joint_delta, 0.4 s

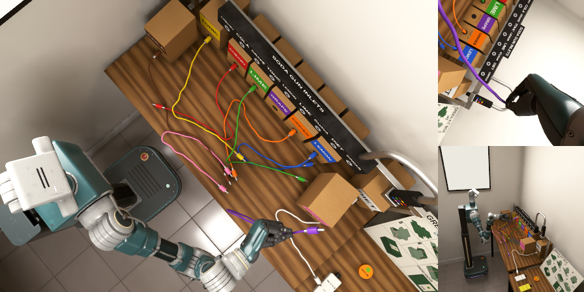R joints 21 49 47 125 62 -87 -80, 439 -482 441, 75 -62 -22, 64 77 0, 0, tips 13 42 124, 17 51 126, 6 45 63, -10 43 56, -22 42 51. Torso joints 730. Base. Camera 390 -239 1338, 6 6 -100, 77 -63 1

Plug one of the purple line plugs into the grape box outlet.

R433386476530539522434500t504520492i504481491m500500500r499500500l500500500 B500500500
